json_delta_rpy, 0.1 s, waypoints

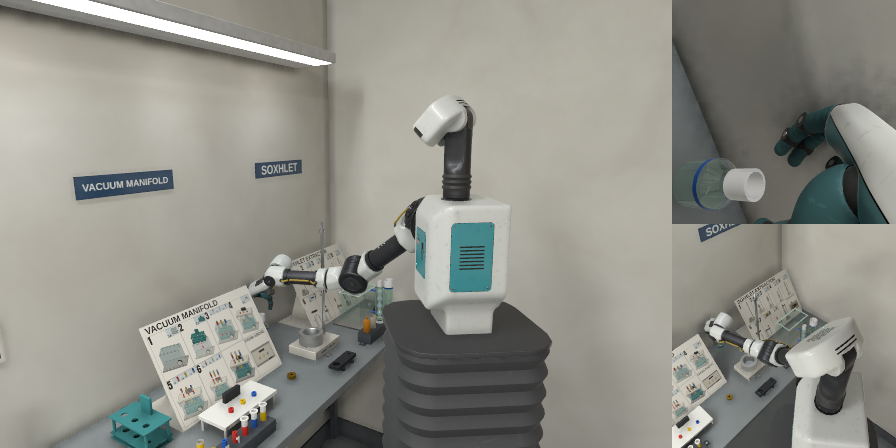R 533 -638 133, -8 -41 -91, 98 -18 -1, 55, tips 15 11 124, 24 82 125, 6 80 125, -10 40 66, -21 39 60. Base. Camera 323 993 766, -5 -98 -19, -100 6 -1

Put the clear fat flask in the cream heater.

{"arm": {"position": {"x": 1.5, "y": -2.2, "z": -3.3}, "rotation": {"roll": -4.6, "pitch": 1.0, "yaw": 0.5}, "grip": 0.58, "thumb": {"thumb_x": 0.2, "thumb_y": -0.4, "thumb_z": 0.0}, "index": {"index_x": 0.0, "index_y": 0.6, "index_z": 0.0}, "middle": {"middle_x": 0.0, "middle_y": 3.3, "middle_z": 0.0}, "ring": {"ring_x": 0.0, "ring_y": 0.1, "ring_z": 0.2}, "little": {"little_x": 0.7, "little_y": 0.0, "little_z": -1.1}}, "base": {"forward": -0.2, "left": 0.1, "turn_left": 0.0}}
